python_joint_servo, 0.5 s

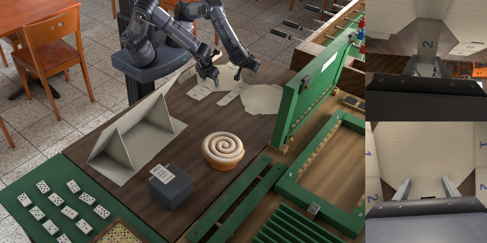R joints -1 37 10 101 -6 41 -76, 467 -73 17, 0 38 -93, 100 0 0, 70. L joints -31 74 -13 42 -47 98 -58, 603 100 69, 0 74 -67, -100 -1 0, 42. Torso joints 418. Base. Camera 1296 -1232 1046, -49 55 -68, 75 66 0
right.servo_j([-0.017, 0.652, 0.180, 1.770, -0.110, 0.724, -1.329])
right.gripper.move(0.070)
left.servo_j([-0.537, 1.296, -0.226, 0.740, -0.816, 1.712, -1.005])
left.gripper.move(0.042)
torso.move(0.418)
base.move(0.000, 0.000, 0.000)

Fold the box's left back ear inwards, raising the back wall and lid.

right.servo_j([-0.016, 0.667, 0.173, 1.774, -0.116, 0.706, -1.329])
left.servo_j([-0.534, 1.295, -0.225, 0.732, -0.810, 1.712, -0.996])
left.gripper.move(0.084)
